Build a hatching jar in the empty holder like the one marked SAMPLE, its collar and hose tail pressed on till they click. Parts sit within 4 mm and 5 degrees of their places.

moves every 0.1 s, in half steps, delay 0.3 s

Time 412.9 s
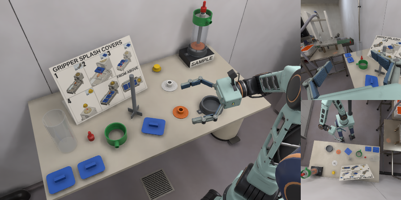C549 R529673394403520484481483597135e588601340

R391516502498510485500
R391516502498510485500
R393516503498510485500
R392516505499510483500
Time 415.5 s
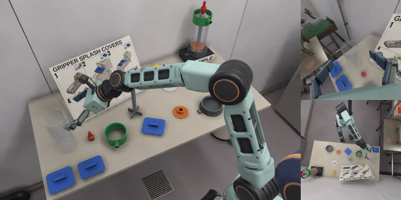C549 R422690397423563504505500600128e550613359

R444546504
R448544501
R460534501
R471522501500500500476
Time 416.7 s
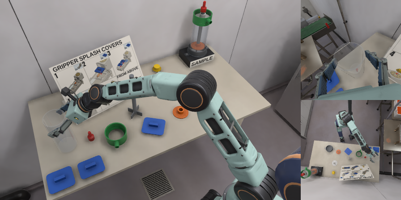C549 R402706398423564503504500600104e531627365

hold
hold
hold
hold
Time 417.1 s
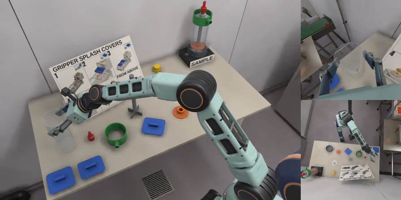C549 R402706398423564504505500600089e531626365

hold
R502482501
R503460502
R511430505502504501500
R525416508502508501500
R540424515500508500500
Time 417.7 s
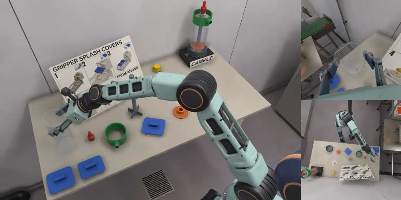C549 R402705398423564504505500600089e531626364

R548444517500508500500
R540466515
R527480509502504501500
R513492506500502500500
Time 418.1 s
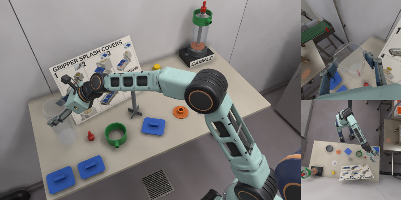C549 R408690400423564507509500600089e536618357

hold
hold
R500498500
hold
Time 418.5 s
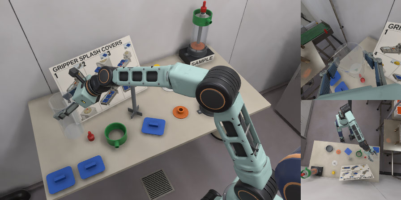C549 R414685402423564510512499599089e541615355

hold
R519492504500502500500
R538486511500504500500
R564480518500506500500
R584480523500508500500
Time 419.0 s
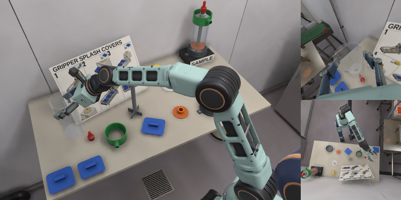C549 R414685402424564510512500599089e541615355

R598484524500510500500
R603488523500510500500
R604492521500512500500
R607492520498512499500
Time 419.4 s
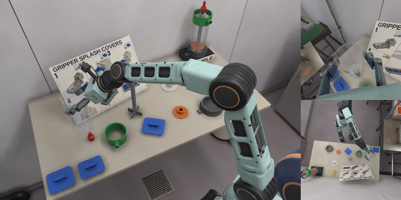C549 R427682406424563514517499599089e551609352

R605490519498512499500
R606490522499514497500
R605490524501514498500
R603492527500514500500
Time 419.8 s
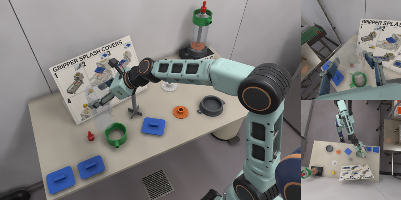C549 R450679411425563520526500597089e565603344

R605498531498514499500
R604500533498514499500
R601502533500514500500
R603506534501514498500
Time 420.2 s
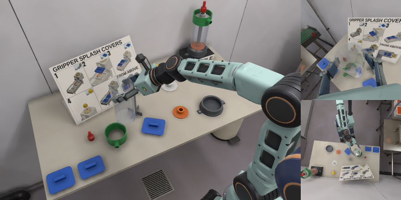C549 R473677416428563528536500593089e574600332

R602508536501514498500
R600510535500514500500
R602512536498516499500
R602512536498516499500
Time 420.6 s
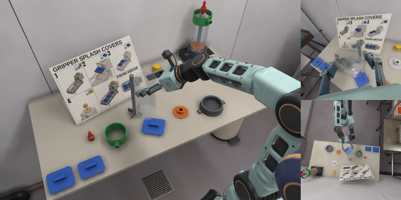C549 R496678424431563536546499589089e578600325

R600512535500514500500
R599516537500514500500
R602518536500514500500
R599518537501514498500
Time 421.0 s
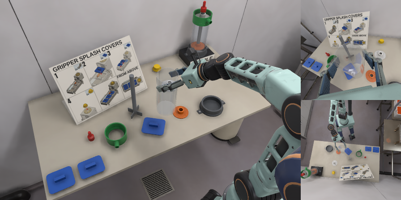C549 R518681431436564543555500583089e580600323

R598518536501514498500
R596518535498512499500
R600522535498512499500
R599522534500512500500
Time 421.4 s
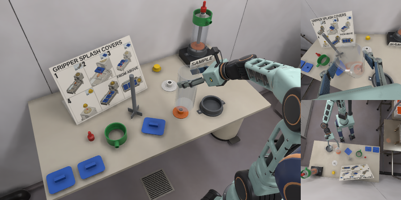C549 R541685440440563550564500577089e581600327

R588520532502512501500
R575520527501510498500
R554518519
R533514511500504500500e512504519
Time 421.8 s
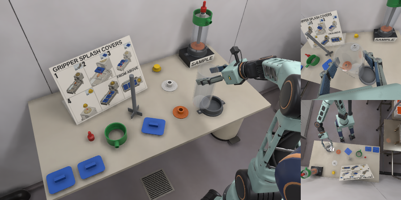C549 R563690447445564554570500571089e582600336

R516512505
R506510501
R498506499
hold
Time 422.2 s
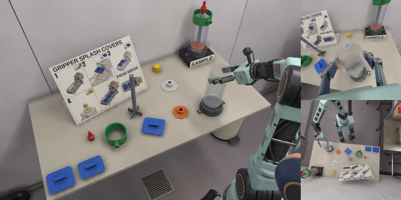C549 R575694452448563557574500568089e584602343

hold
R499506497
R498512499
R498512499
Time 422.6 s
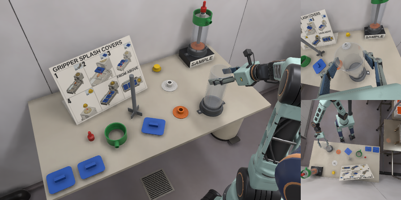C549 R576695452448563557574500567089e584602344

R501510498
R501512498
R501516498
R500520500
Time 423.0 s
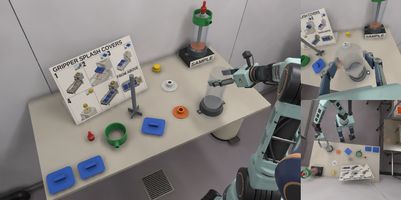C549 R575698452448563557574500567089e585602345

R500522500
R500518500498500499500
R500510500
R499504497
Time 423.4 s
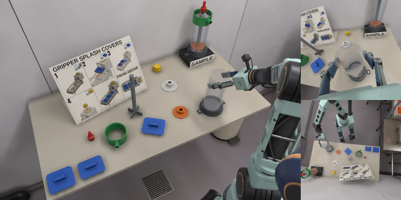C549 R576702452448563557574500567089e585603348

hold
hold
hold
R500500500500500500523
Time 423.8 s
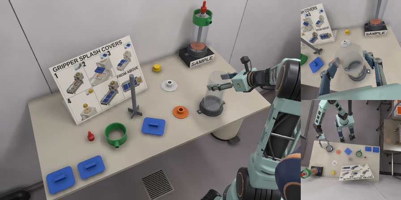C549 R575704452448564557574499567089e585604349

hold
hold
hold
hold
hold
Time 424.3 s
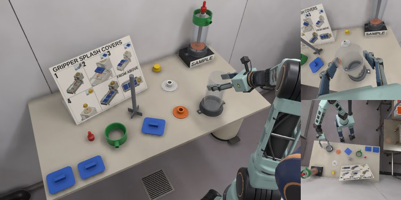C549 R575704452448564557574499567096e585603349

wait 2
R509490489
R520478475500500500495
R533472450498498499500
R536480428495494497480
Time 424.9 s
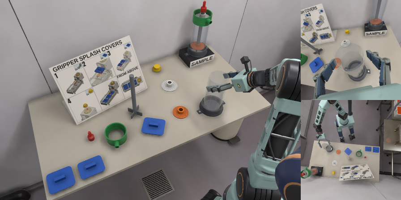C549 R575704452448564557574500567112e585603349

R526494411494488494500
R510508399491480492475
R483522401489476491500
R458532411490472489477
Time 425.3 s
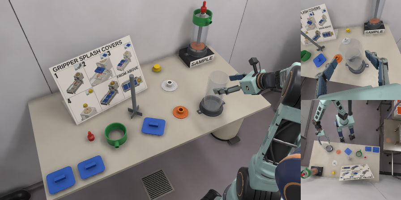C549 R582700441448565555573500568101e585601340

R431540433492470490500
R415546455492474493500
R407550484494480494500
R409550508
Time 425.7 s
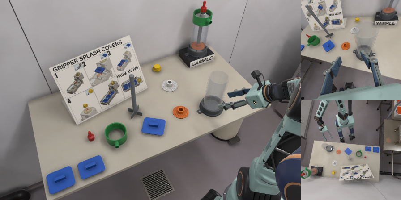C549 R579704420445572543561499579070e584600329

R413552532498504499500
R425550550500518500500
R444544557502530501500
R463538557502536501500
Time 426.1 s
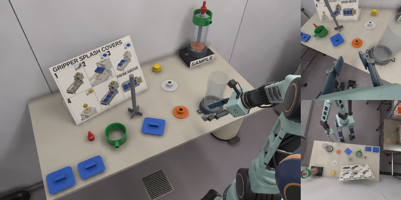C549 R559714416443576532549500587062e582600333

R480532549503534499500
R491526539501528498500
R494518525500520500500
R495512516502514501500
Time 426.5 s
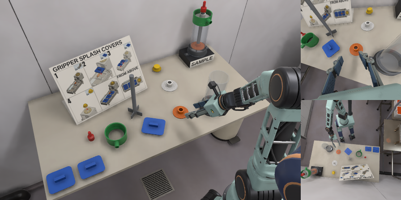C549 R546724428450576542564500576062e579602345

R498506508
hold
hold
hold
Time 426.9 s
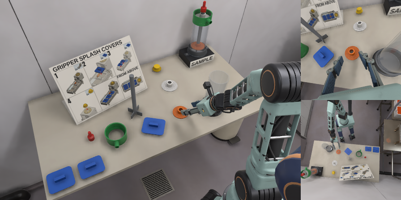C549 R544729434457576550576500565062e577603350

R493512508
R487526518
R478538529
R474544531
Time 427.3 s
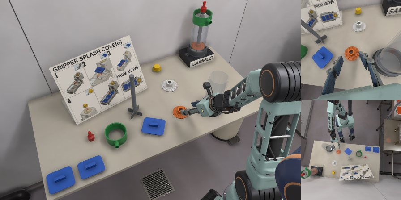C549 R544729434458575550576500565062e577604350

R477540526e487524553
R483530520500500500484
R492518514
R493512508
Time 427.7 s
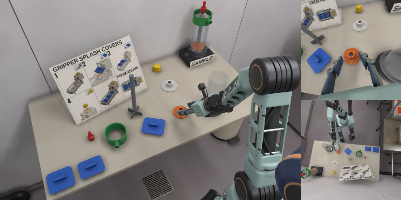C549 R540737439457575550576500565062e573608361

R497506505
R499502502
hold
R500500500500500500470
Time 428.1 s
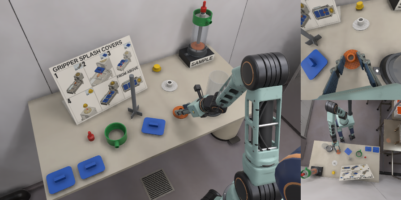C549 R537742443457576550576500565046e572611367

hold
hold
hold
hold
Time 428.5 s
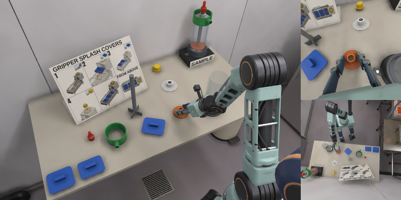C549 R537742443457575550576500565043e571612368

hold
hold
hold
R500480500
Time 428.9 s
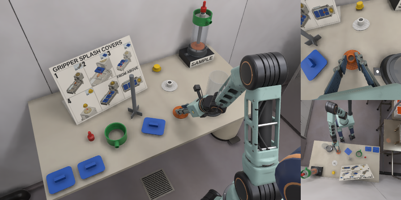C549 R537742443457575550576500565031e571612368

R498458499502498501500
R492432498507494504500
R484418500509490508500
R475418499508488510500
R471430499506486509500
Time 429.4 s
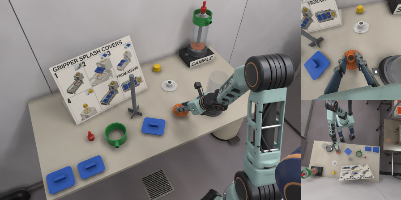C549 R536736443456575550575500566031e573609364

R475448499506490506500
R484468500502494504500
R491484499
hold
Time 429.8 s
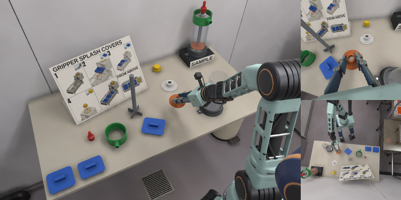C549 R531719443448569551569499572031e576604352

hold
hold
R491484499502496501500
R482462499503492502500
R469436497502488504500
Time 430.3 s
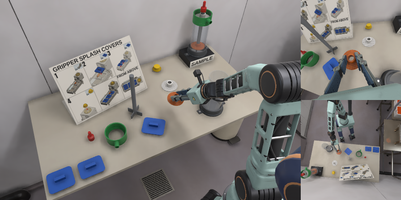C549 R530716442446568550568500573031e577603349

R457418497504484505500
R453408500502482504500
R454402498501482503500
R453402500498480499500
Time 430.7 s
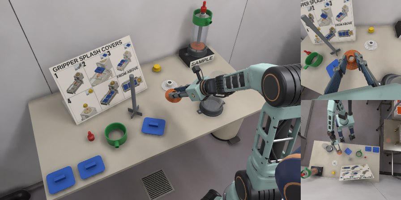C549 R526708442442566548564500577031e577602345

R447406498498480496500
R437412499498482496500
R426422499497482493500
R415438502495484492500
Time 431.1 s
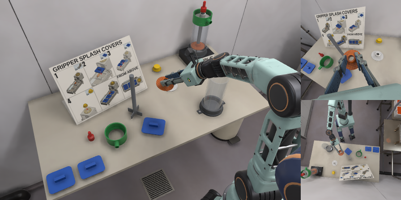C549 R515687441436565540552500585031e577601338

R406458504496486491500
R408486505498488492500
R418508504498492492500
R442522503497496493500
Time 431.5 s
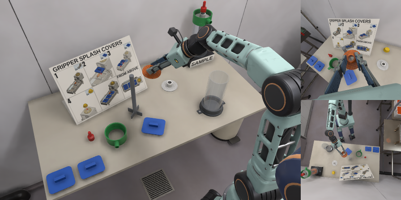C549 R499670441435570529540500592031e574601341

R467526501499498497500
R487520502
R497514501500500500500
hold
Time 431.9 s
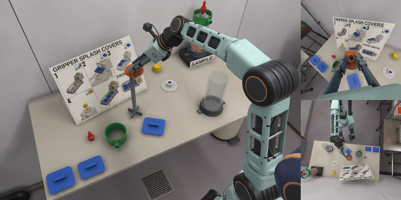C549 R482670442439576522534500594031e567605351

R500504500
hold
hold
hold
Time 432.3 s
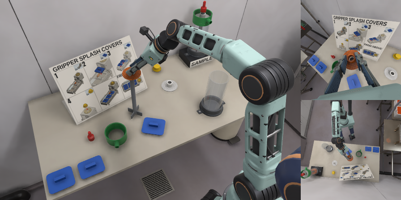C549 R480673442439576522534499594031e566605352

R500506500
R497512501499500502500
R497514501
R500514500
R500516500
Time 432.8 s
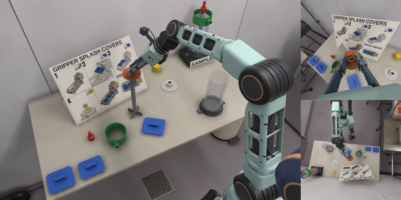C549 R480674442439576522534499594031e566605352

R500522500
R500534500
R500546500
R500560500
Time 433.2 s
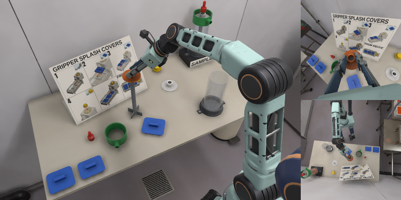C549 R480678443438575522534500594031e566606353

R500570500
R500572500
R502572501e503512530
R502572501
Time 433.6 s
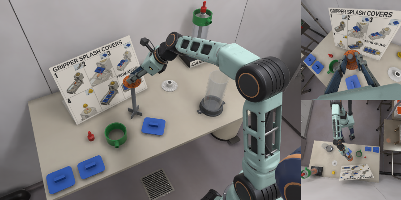C549 R480688443438576522533500594031e565607356

R503572499
R498570499
R498572499
R500572500
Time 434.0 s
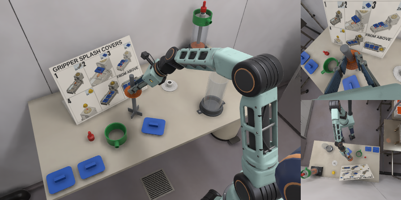C549 R480704443438576522534500594031e565610362

R503572499
R503566499
R501560498
R500544500
